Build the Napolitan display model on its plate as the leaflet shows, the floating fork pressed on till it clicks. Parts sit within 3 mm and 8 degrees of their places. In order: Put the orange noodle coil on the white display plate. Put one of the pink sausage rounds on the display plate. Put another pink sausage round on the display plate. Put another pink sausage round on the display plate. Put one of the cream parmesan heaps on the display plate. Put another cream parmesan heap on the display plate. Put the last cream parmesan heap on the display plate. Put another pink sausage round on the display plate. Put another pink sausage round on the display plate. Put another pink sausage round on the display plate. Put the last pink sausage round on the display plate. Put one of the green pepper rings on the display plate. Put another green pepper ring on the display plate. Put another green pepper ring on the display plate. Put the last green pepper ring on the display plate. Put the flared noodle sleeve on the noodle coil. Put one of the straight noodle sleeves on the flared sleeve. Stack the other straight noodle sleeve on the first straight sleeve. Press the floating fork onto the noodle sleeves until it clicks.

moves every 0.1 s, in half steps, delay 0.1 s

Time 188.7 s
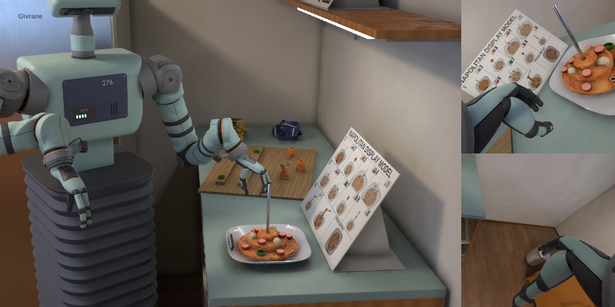C519 R413632539500600500559500419081t513490603i518589604m503590605e326595540 L516659642501600501401501516032t513483604i518438605m503439606e463651703

L527504604501468501500e474488552
L527502604500468500500e477484555
L523502605501468499500
L520504605501468499500t500501500i500499500
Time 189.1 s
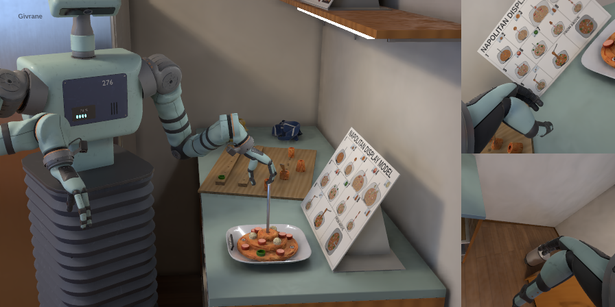C519 R413632539500600500559500419081t513490603i518589604m503590605e326595540 L522660665500600501400500492032t513483604i518438605m504438606e457648715

L517504605501468499500
L512502606501468499500e471482541
L506502606500468500500e468480538
L503502606500468500500e466482531
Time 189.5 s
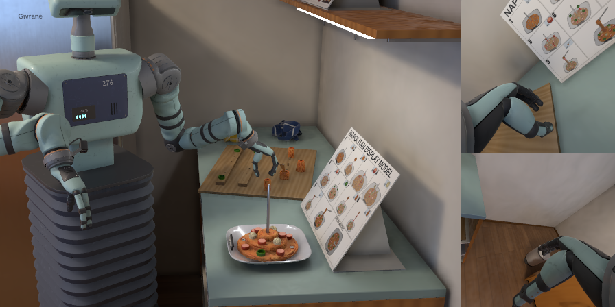C519 R413632539500600500559500419081t513490603i518589604m503590605e327595540 L525661688500600501405500468033t513484604i518438605m504438606e450644724

L497502606501468499500e466480528
L495504606501466499500e466482526
L490504605500466500500
L485504605500468500500
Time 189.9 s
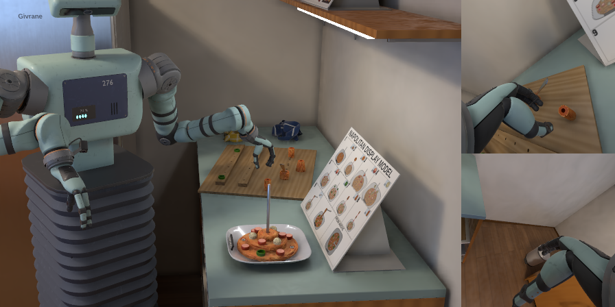C519 R413632539500600500559500419081t513490603i518589604m503590605e327595540 L525663715500600500418500443033t513484604i518438605m504438606e440639732

L479502603501468499500
L475502602503468500500
L473502603501468501500e471482517
L473502600500468500500e475480518
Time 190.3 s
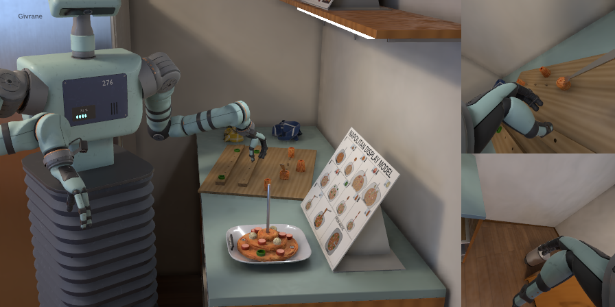C519 R413632539500600500559500419081t513490603i518589604m503590605e327595540 L520664735499600501432500427033t513484604i518438605m504438606e434637734

L472504602501468499500e477482514
L472504602501468499500e482484511
L470502600500468500500e489486512
L472502599500468500500e495488512
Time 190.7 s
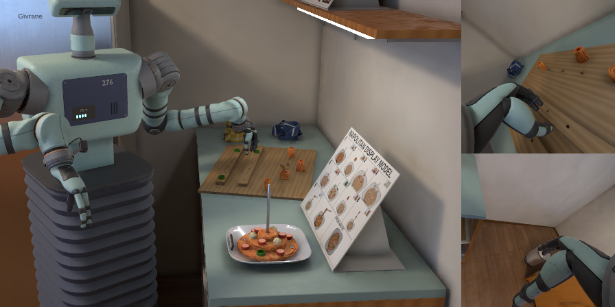C519 R413632539500600500559500419081t513490603i518589604m503590605e327595540 L514665758500600500452500412033t513484604i518438605m504438606e429632738

L472504599503468500500e501486514
L472504599503468500500
L473504597501470499500
L474508590500472500500
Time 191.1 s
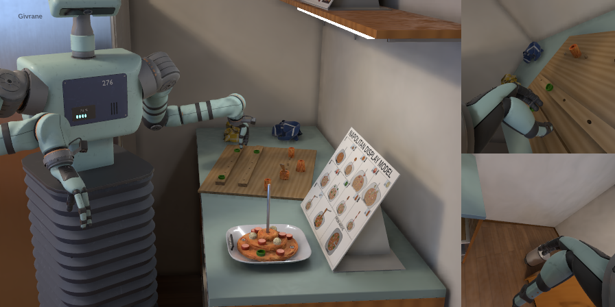C519 R413632539500600500559500419081t513490603i518589604m503590605e327595540 L508666780500600500475500403033t513484604i518438605m504438606e429629741

L480512574501476501500
L485512557503480500500
L489512536503488500500
L494514519503494500500
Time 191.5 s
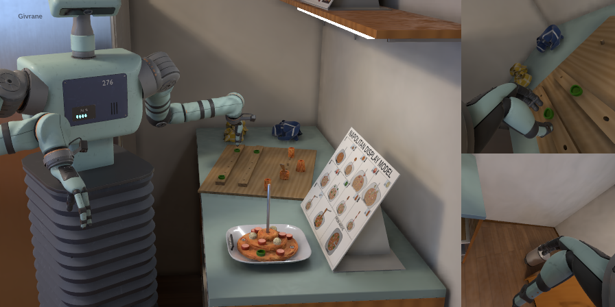C519 R413632539500600500559500419081t513490603i518589604m503590605e327595540 L504669796500600499492499400033t513484604i518438605m504438606e433627744

hold
L500500500500500500500
hold
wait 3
L500498497
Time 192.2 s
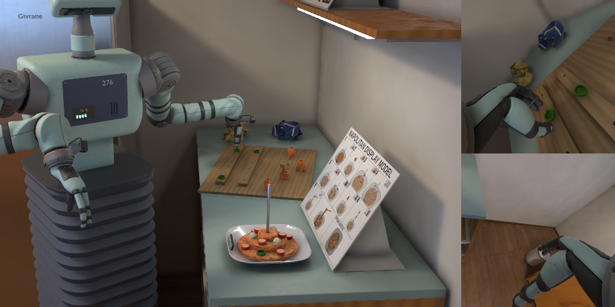C519 R413632539500600500559500419081t513490603i518589604m503590605e327595540 L504671797500600500494500400033t513484604i518438605m504438606e433627744

hold
L500496497
hold
hold
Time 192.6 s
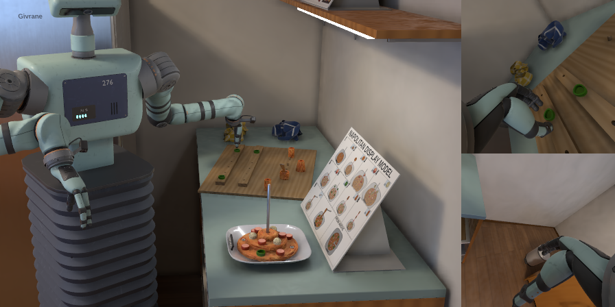C519 R413632539500600500559500419081t513490603i518589604m503590605e327595540 L504671797500600500494500400033t513484604i518438605m504438606e433627744

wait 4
L500506506
L499516510t500499500m500501499
L499522510i500501500
L499522510t500498500i500502500
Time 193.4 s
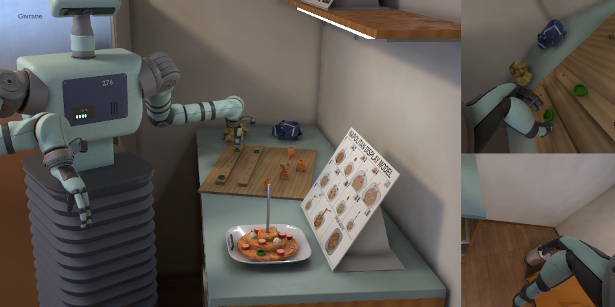C519 R413632539500600500559500419081t513490603i518589604m503590605e327595540 L504673798500600500494500400033t512484604i518438605m504438605e434627744

L500516506t500496500m500501500
L500510500t500499500
L499504499
hold
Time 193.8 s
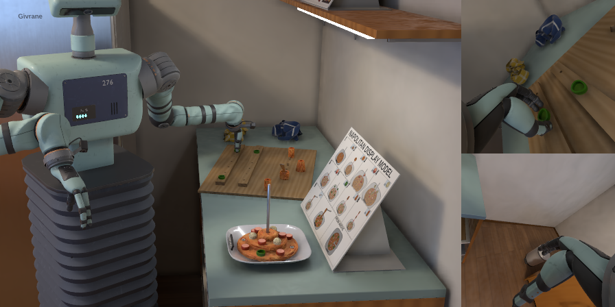C519 R413632539500600500559500419081t513490603i518589604m503590605e327595540 L504678799500600500494500400029t513481604i518439605m504440605e435628743

Lt500498500i500502500m500502500
Lt500496500i500505500m500504500
hold
Lt500496500i500505500m500504500
Lt500496500i500505500m500504500
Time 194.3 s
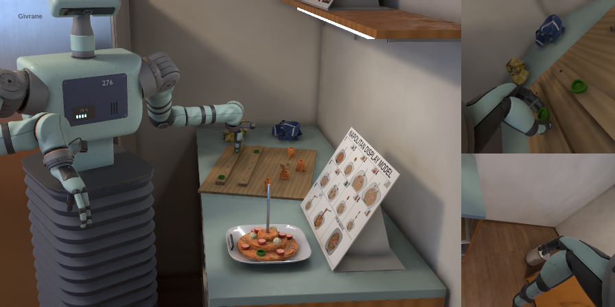C519 R413632539500600500559500419081t513490603i518589604m503590605e327595540 L504678799500600500494500400023t513479604i518443605m504443605e435628743

Lt500496500i500505500m500504500
Lt500501500i500504500m500505500
Lt500497499i500502499m499500500
L500498500t500495499i499503499
L500488500t500492498i499503499m500501499
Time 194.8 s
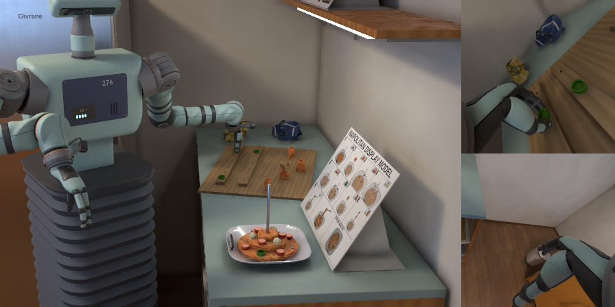C519 R413632539500600500559500419081t513490603i518589604m503590605e327595540 L504677799500600500494500400019t513478605i518446606m504446606e435628743

L500476497
L502464486500504500500t501495499
L509456470500510500500i500504499
L516460441500518500500e481500497
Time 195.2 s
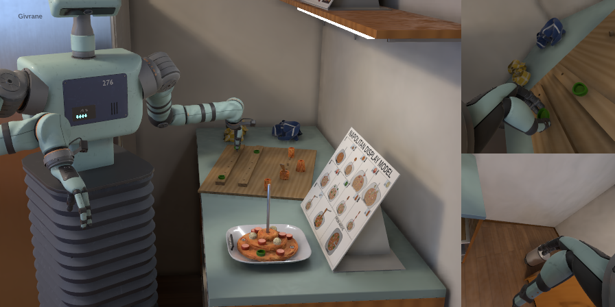C519 R413632539500600500559500419081t513490603i518589604m503590605e327595540 L504673798500600500492500400018t513476604i517446606m504445605e434628744

L523470413500524500500t500495499e480508490
L527480400500528500500e485512486
L527488397499530501500
L530492397497530500500
